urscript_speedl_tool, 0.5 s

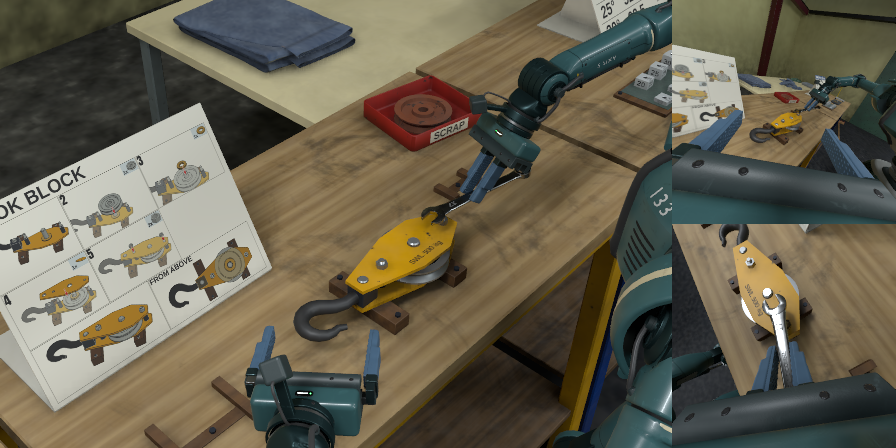R 225 874 1161, -48 84 -26, -48 0 88, 17. L -18 735 693, 13 7 99, 99 -7 -12, 110. Base. Camera 996, 0 63 78, 100 0 0

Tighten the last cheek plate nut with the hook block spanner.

speedl(in_tool([0.138, -0.052, 0.094, 0.02, 0.00, -0.04]), a=5) # right
rq_move(255) # right
speedl(in_tool([0.000, 0.000, 0.000, 0.00, 0.00, 0.00]), a=5) # left
rq_move(0) # left
set_base([0.000, 0.000, 0.000])
